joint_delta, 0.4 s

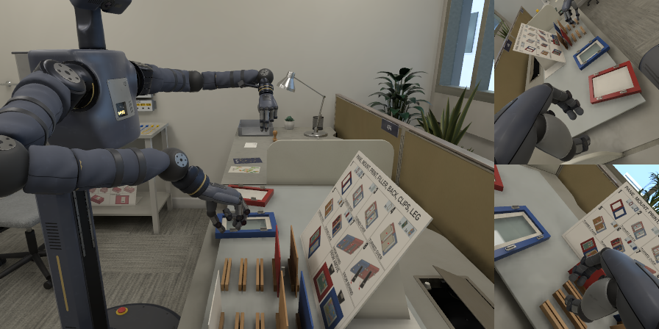R joints 44 70 -70 125 37 -41 40, 463 -216 145, 12 6 -99, 86 49 14, 22, tips 15 30 123, 24 66 125, 6 68 125, -10 40 65, -22 39 58. L joints 72 71 -68 72 119 -87 -80, 503 445 266, 0 0 -100, -16 99 0, 32, tips 15 -23 124, 24 -70 125, 7 -71 126, -10 -40 66, -21 -39 59. Torso joints 726. Base. Camera 600 -990 541, -11 95 -29, 99 11 -1

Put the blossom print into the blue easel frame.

R484624525470561564510494t500502500i500499499m501498500r500500500l500500501 L500500500500500500500499t500500500i500501500m500500500r500500500l500500500 B500500500
